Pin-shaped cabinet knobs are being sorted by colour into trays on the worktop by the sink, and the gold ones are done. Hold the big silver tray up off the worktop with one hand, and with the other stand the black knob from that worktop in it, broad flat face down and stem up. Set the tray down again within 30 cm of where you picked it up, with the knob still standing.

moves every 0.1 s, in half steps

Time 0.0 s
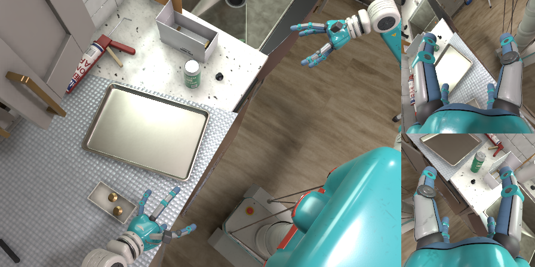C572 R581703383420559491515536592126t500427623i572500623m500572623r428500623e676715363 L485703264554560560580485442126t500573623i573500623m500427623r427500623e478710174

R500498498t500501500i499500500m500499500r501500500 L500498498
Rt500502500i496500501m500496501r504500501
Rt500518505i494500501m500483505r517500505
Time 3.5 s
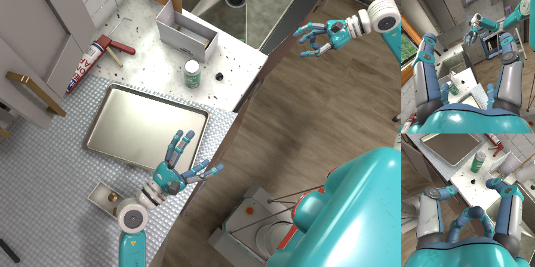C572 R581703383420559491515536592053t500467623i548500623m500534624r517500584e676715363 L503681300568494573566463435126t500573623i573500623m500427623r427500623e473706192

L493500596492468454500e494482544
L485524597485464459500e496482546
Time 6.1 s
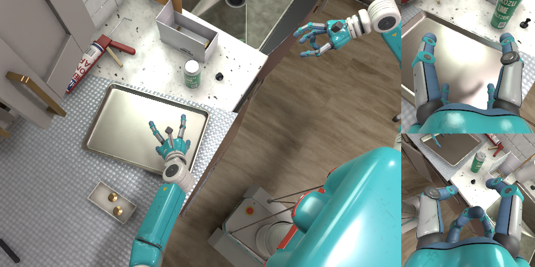C572 R581703383420559491515536592053t500467623i548500623m500534624r517500584e676715363 L480743328481558579559442557126t500573623i573500623m500427623r427500623e473690219

R494502499502502500500 L505506497
R484510499 L511516496e503506507
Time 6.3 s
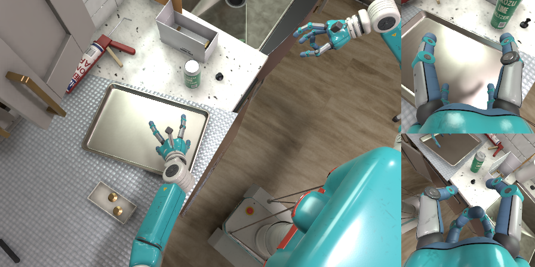C572 R581703383420559491516535592053t500467623i548500623m500534624r517500584e675715363 L480744328481558579559442557126t500573623i573500623m500427623r427500623e473690219

R467520500506506499500 L521526496e505508509
R453530504509510497500 L529530495500502502500e505522505
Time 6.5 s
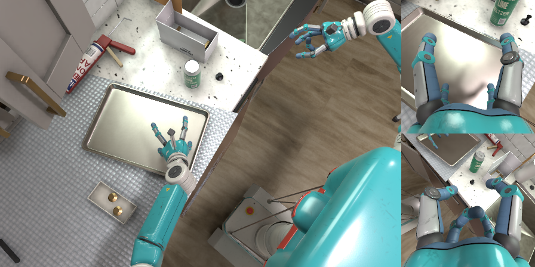C572 R579705383419559492517534592053t500467623i548500623m500534624r517500584e674716364 L481746328481558579559442557126t500573623i573500623m500427623r427500623e473691220

R437540503511512496500 L541526487e504528499
R424548503515514496500 L550510482500500500500e503522496
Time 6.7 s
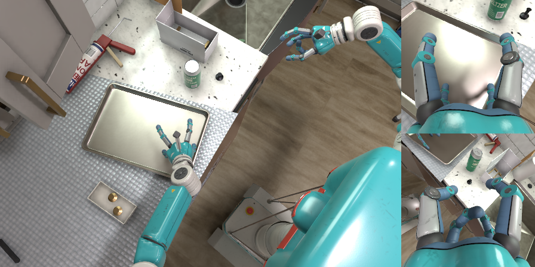C572 R571710384420561499522530593053t500467623i548500623m500534624r517500584e671717365 L486750327481558579560443556126t500573623i573500623m500427623r428500624e474694220

R418552502517516497500 L558502482e504518501
R419554500515518496500 L564502481e504518501
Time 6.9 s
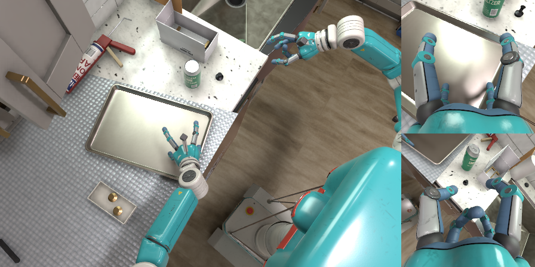C572 R562716384421561508528524593053t500467623i548500623m500534624r517500584e665718367 L491750325481558579560443556126t500573623i573500623m500428623r431500624e474695220

R421556500515518496500 L565500479r495500498e506520503
R422558503517516497500 L563500478e506520503
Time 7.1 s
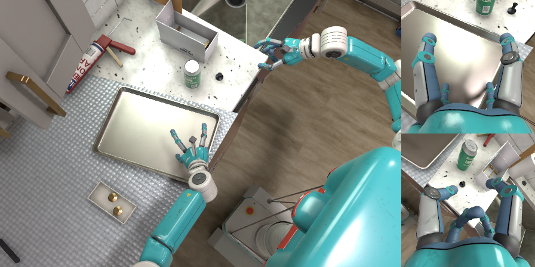C572 R554723385423562516534519592053t500467623i548500623m500534624r517500584e658722368 L498750323481558579560443556126t500573623i573500623m500428623r431500625e475697220

R424562503517516497500 L562500480r494500498e509522508
R429564502515516496500 L560500482r493500497e510524510
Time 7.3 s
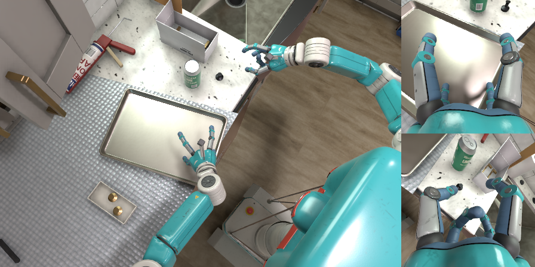C572 R545730385425562524539513591053t500467623i548500623m500534624r517500584e650726367 L504750321481558579560443556126t500573623i573500623m500428623r431500625e475699221

R433568500515516496500 L547500484
R439570502513514496500 L533498487r492500497
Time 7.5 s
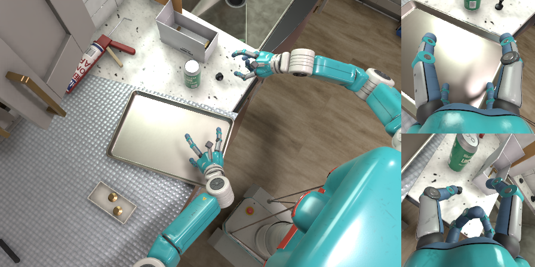C572 R538738385427561531545507589053t500467623i548500623m500534624r517500584e643730364 L509750319481558579560443556126t500573623i573500623m500428623r430500624e476701222

R449564503511512496500 L517492495m500498499r492500496
R461552503509508497500e460530473 L506484499
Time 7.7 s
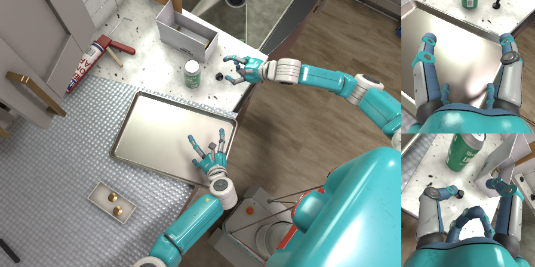C572 R532745386430561537549503587053t500467623i548500623m500534624r517500584e637734362 L510750319481558579559443557126t500573623i573500623m500428623r427500624e476701222

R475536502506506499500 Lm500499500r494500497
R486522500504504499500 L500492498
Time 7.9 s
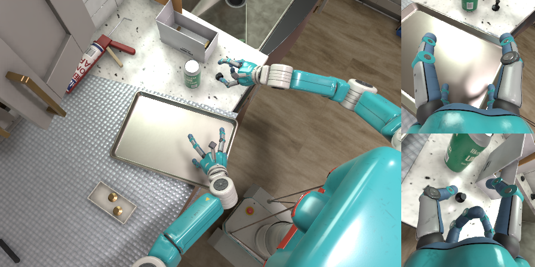C572 R529750386431561540551501586053t500467623i548500623m500534624r517500584e634736359 L510748319481558579559443556126t500573623i573500623m500426623r425500622e476700222

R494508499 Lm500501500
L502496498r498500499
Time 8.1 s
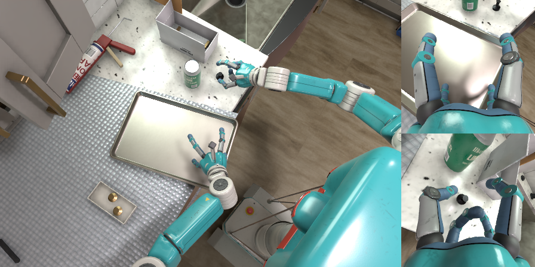C572 R528751387432561541551500586053t500467623i548500623m500534624r517500584e633737358 L510748319481558579559443556126t500573623i573500623m500427623r425500622e476700222

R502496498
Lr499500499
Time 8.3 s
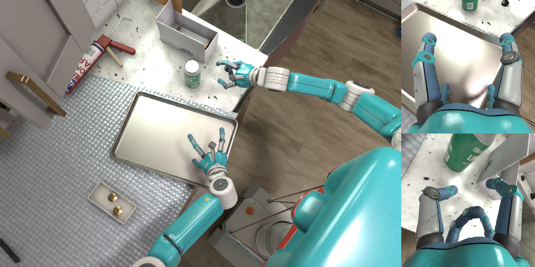C572 R528751387432561541551500586053t500467623i548500623m500534624r517500584e633737358 L510748319481558579559443556126t500573623i573500623m500428623r425500622e476700222

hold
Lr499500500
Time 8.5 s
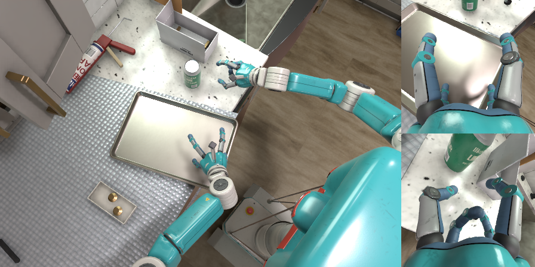C572 R528751386432561541551500586053t500467623i548500623m500534624r517500584e633737358 L510748319481558579559443556126t500573623i573500623m500428623r425500622e476700222

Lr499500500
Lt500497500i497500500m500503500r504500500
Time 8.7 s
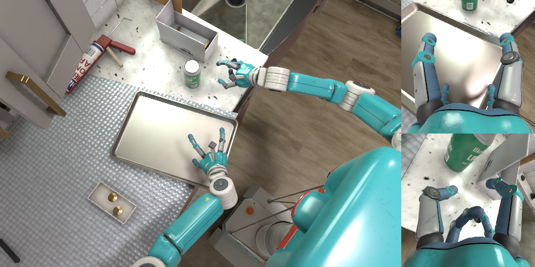C572 R528751386432561541551500586053t500467623i548500623m500534624r517500584e633737359 L510748319481558579559443556126t500573623i573500623m500427623r425500622e476700222

R506496503 L501492496t500489500i489500500m500512500r513500501
R512498510500504500500 L502484490t500488500i488500500m500513500r514500501
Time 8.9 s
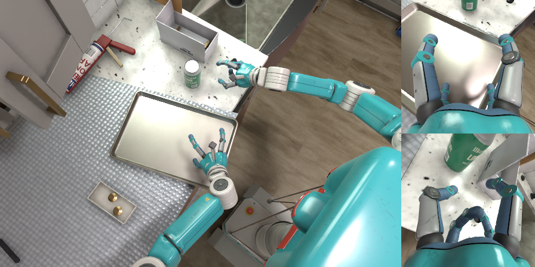C572 R528751387432561541551500586053t500467623i548500623m500534624r517500584e633737359 L511748319481558579559443556123t500569623i569500624m500432623r430500623e476700222

R521498520500506502500 L505486472508496503500t500490500i489500500m500512500r513500500
R527498529500508502500 L508494453515492505500t500493500i489500500m500512500r511500500
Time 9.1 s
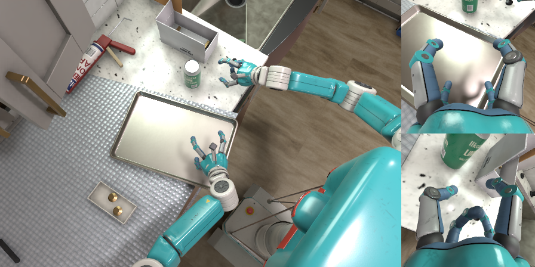C572 R530751389432560542553500585053t500467623i548500623m500534624r517500584e635737359 L511746316480557580559442556107t500561623i561500623m500441623r439500623e475700220

R533498532500510500500 L513498435521488508500t500495500i489500500m500512500r512500500
R533498532500510500500 L517498428523488508500t500495500i489500500m500512500r512500500
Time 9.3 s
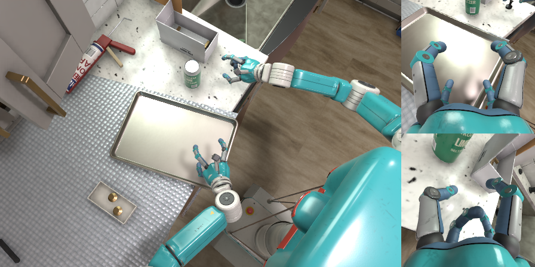C572 R534751393434560545556500583053t500467623i548500623m500534624r517500584e637736359 L512746310476550583559439554096t500557624i554500624m500447623r446500623e475705215

R533498534500510500500 L517500428523488508500t500495500i489500500m500512500r512500500
R533500534500510500500 L517500428523488508500t500493500i489500500m500512500r512500500
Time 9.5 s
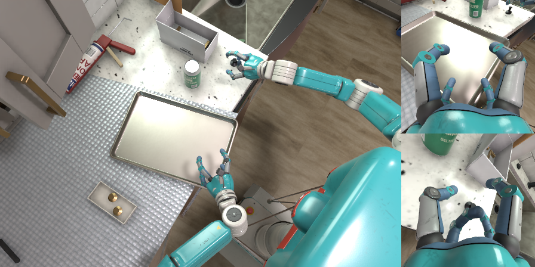C572 R537751396435560547559500581053t500467623i548500623m500534624r517500584e639736360 L514746302471542586558437551086t500554624i548500623m500454623r453500623e476711209

R526500527500508500500 L517500428523488508500t500492500i488500500m500512500r512500500
R519498520500506500500 L516500430523488508500t500491500i488500500m500512500r512500500
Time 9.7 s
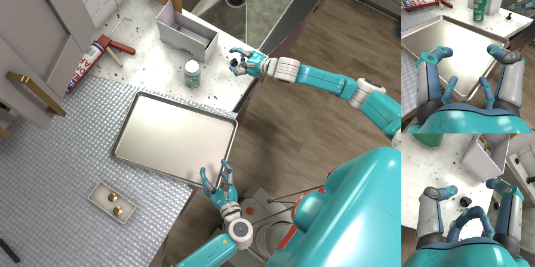C572 R540752400437560549562500579053t500467623i548500623m500534624r517500584e641736360 L515746295466534587558434548075t500549624i542500624m500461623r460500623e478717203

R510498510 L512510441523490508500t500491500i489500500m500505500r505500500
L510524455523494508500t500490500i494500500m500505500r505500500
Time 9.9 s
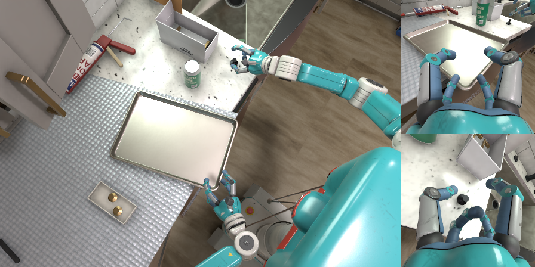C572 R541752401438560550563500578053t500467623i548500623m500534624r517500584e642735360 L517747288461526589558432545064t500544624i535500624m500467623r465500623e480722197

L509536471523496510500t500488500i496500500r504500500
L507542485523498510500t500498499i495500499m500505499r505500499
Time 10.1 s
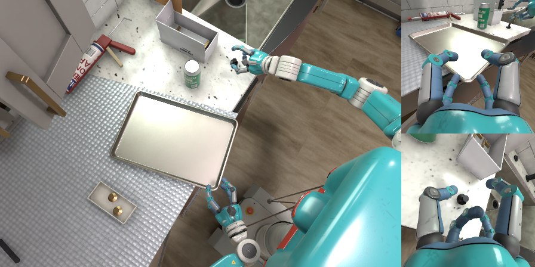C572 R541752401438560550563500578053t500467623i548500623m500534624r517500584e642735360 L517751284459517590559430540056t500537624i532500624m500468623r467500623e483727193

L506546491523500510500t500490497i483500495m500516495r518500495
L505546493523500510500t500497500i498500500m500501500r501500500
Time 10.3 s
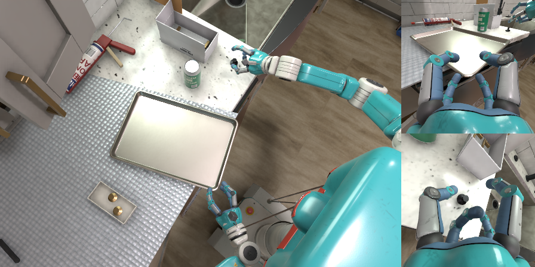C572 R541752401438560550563500578053t500467623i548500623m500534624r517500584e642735360 L518756284458508591562430535049t500535623i527500622m500473622r472500622e487731191

L504538499519502507500t500492499i494500498m500506498r506500498
L499530508515502507500t500500501i508500502m500492502r492500502
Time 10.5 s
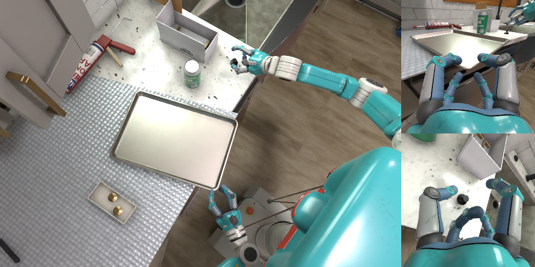C572 R541752401438560550563500578053t500467623i548500623m500534624r517500584e642735360 L518760283459500591564429529042t500531623i524500622m500475622r475500622e489734190

L493518517
L490508523
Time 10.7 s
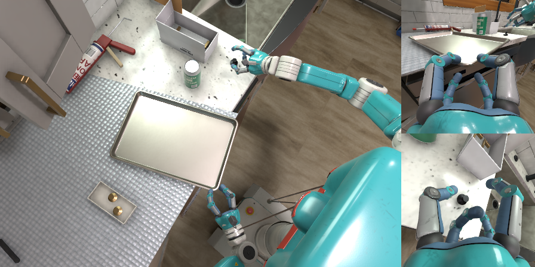C572 R541752401438560550563500578053t500467623i548500623m500534624r517500584e642735360 L517763285459496591566429526045t500530623i528500623m500472622r472500622e491736192

L487500526m500497501
L487498526
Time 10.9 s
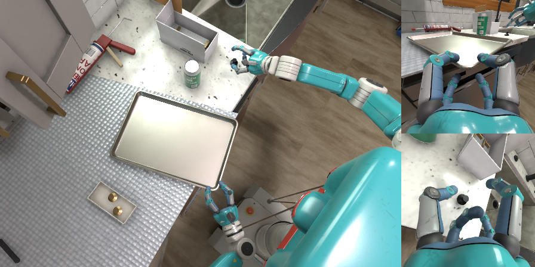C572 R541752401438560550563500578053t500467623i548500623m500534624r517500584e642735360 L516763288459496591566429526048t500531623i530500623m500470623r469500623e490735193

L490498525
L492498521
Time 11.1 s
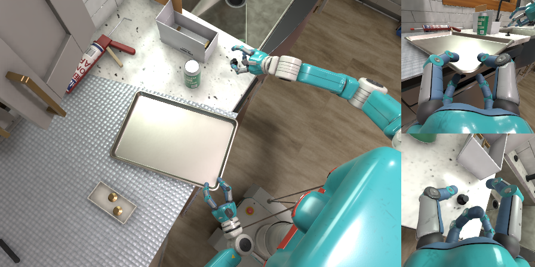C572 R541752401438560550563500578053t500467623i548500623m500534624r517500584e642735360 L515763291459496591566429526048t500531623i530500623m500469623r469500623e490735195

L496498511
hold
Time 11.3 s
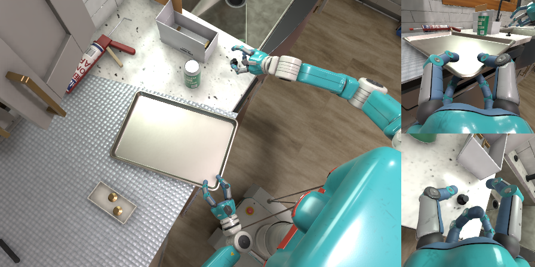C572 R541752401438560550563500578053t500467623i548500623m500534624r517500584e642735360 L514763292459496591566429526048t500531623i530500623m500469623r469500623e490735196

L500496500
hold
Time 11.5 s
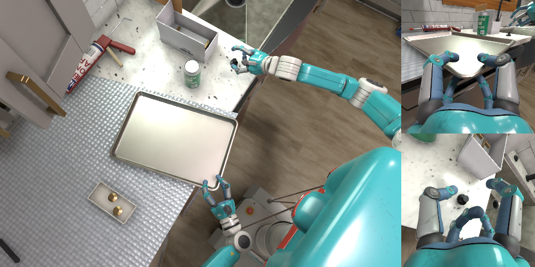C572 R541752401438560550563500578053t500467623i548500623m500534624r517500584e642735360 L514763292459496591566429527048t500531623i530500623m500469623r469500623e490735196

Lt500498500i497500500m500503500r502500500
R500504502 L500496502t500495500i495500500m500505500r505500500
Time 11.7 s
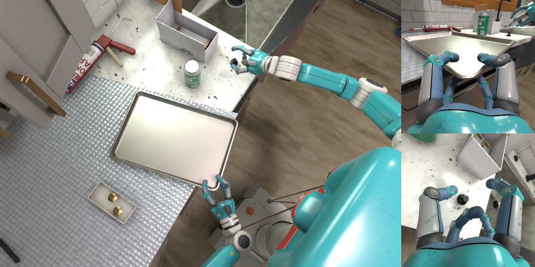C572 R541752401438560550563500578053t500467623i548500623m500534624r517500584e642735360 L514763292459496591566429527048t500531623i530500623m500469623r469500623e490735196

R499514506 L499496508502500500500i495500500m500505500
R496524510 L498494512t500495500i495500500m500505500r505500500
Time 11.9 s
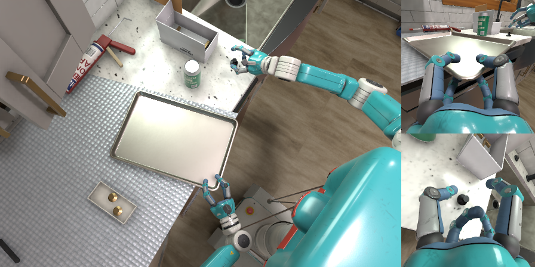C572 R541753401438560550563500578053t500467623i548500623m500534624r517500584e642736360 L514763293459496591566429526043t500528623i527500623m500472623r472500623e490735197

R494530511 L498494510t500496500i495500500m500505500r505500500
R492526511 L499498506t500496500i495500500m500505500r505500500
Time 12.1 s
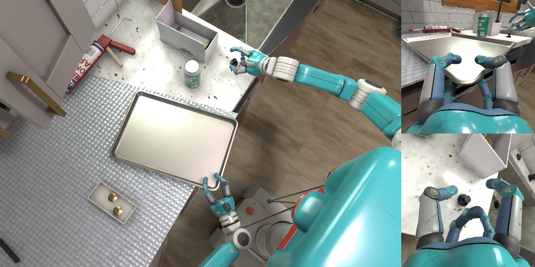C572 R540757403438560550563500578053t500467623i548500623m500534624r517500584e641736359 L513763294459495591566429526036t500525623i524500623m500475623r475500623e490735197

R493518507 L500502502t500496500i495500500m500505500r505500500
R495514505 Lt500496500i495500500m500505500r505500500
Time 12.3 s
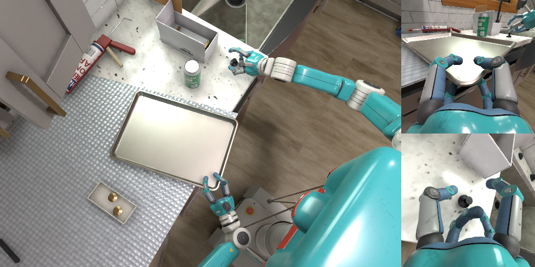C572 R539759404438560550563500578053t500467623i548500623m500534624r517500584e640737359 L513763295459495591566429526031t500522623i521500623m500478623r478500623e490735198

R495510503 L502502498t500495500i495500500m500505500r505500500
R498506502 Lt500495500i495500500m500506500r505500500
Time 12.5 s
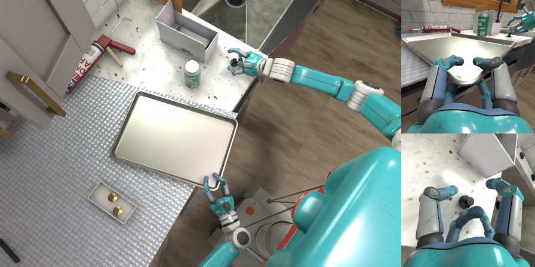C572 R539761404438560550563500578053t500467623i548500623m500534624r517500584e640737359 L513763295459495591566429526027t500520623i519500623m500480623r480500623e491735198

Lt500495500i494500500m500506500r505500500
Lt500494500i494500500m500506500r505500500
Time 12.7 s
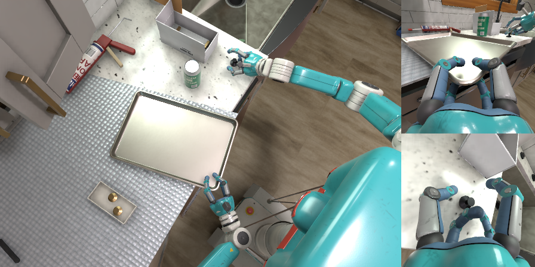C572 R538761405438560550563500578053t500467623i548500623m500534624r517500584e639737359 L513763295459495591566429526021t500518624i516500624m500484624r483500623e491735198

Lt500494500i494500500m500506500r505500500
R500496500 Lt500493499i494500499m500501499r505500499
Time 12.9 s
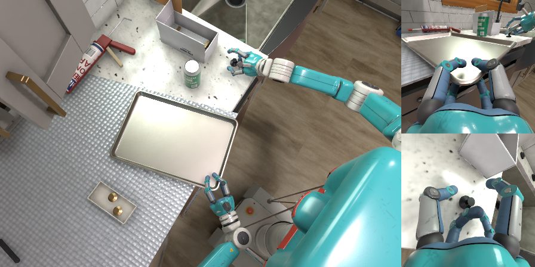C572 R538761404438560550563500578053t500467623i548500623m500534624r517500584e640737359 L513763295459495591565429526018t500517625i512500624m500486624r485500624e491735198

R500500502 Lt500492499i494500500r500500499
R501502504 Lt500491498i494500499
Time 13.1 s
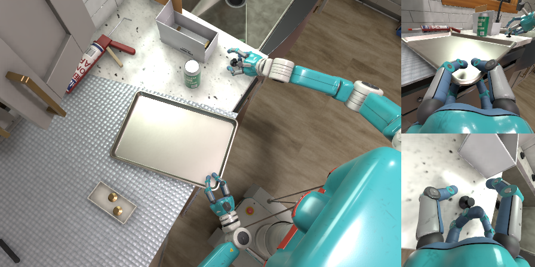C572 R538761405438560550563500578053t500467623i548500623m500534624r517500584e639737359 L513763295459496591565429526017t500516625i509500623m500485624r485500624e491735198

R502504502 Lt500491498i496500500
R502504502 Lt500491498i500500499r501500500
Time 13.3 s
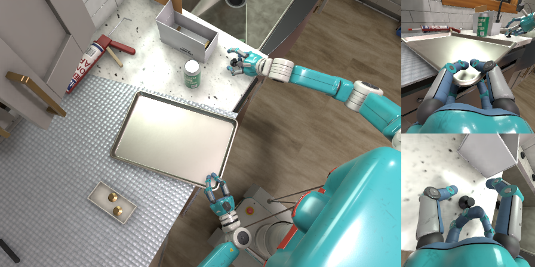C572 R538762405438560550563500578053t500467623i548500623m500534624r517500584e639737359 L513763295459496591565429526015t500513625i507500624m500485624r484500623e491735198

Lt500491498r501500500
R500500500 Lt500491498
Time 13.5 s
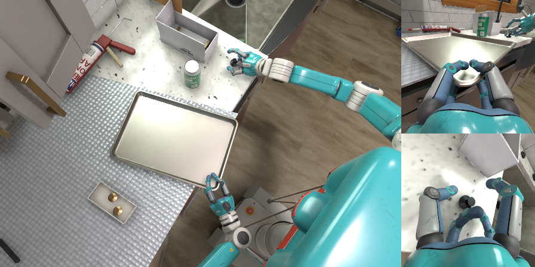C572 R539763405438560550563500578053t500467623i548500623m500534624r517500584e639737358 L513763295459496591565429526014t500512626i507500623m500484624r484500624e490735198

R500498500 Lt500488493i488500494m500513494r512500494
Lt500478485i474500482m500526483r526500484
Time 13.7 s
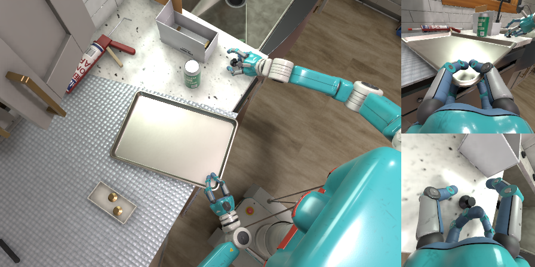C572 R538763405438560550563500578053t500467623i548500623m500534624r517500584e639737358 L513763295459496591565429526013t500511625i506500622m500485623r484500623e490735198

Lt500471476i466500469m500536470r536500471
Lt500473479m500535471
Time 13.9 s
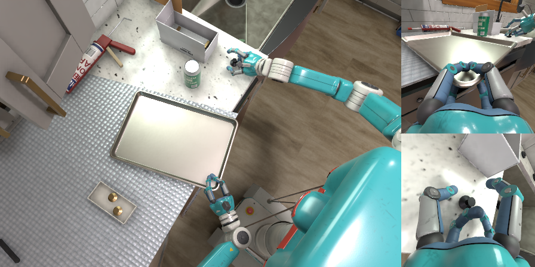C572 R538763406438560550563500578053t500467623i548500623m500534624r517500584e639737358 L513763295459496591565428526007t500507623i503500621m500487622r486500622e490735198

Rt500515500m500491501 Lt500475480
Rt500513501m500493502 L501502496501500504500
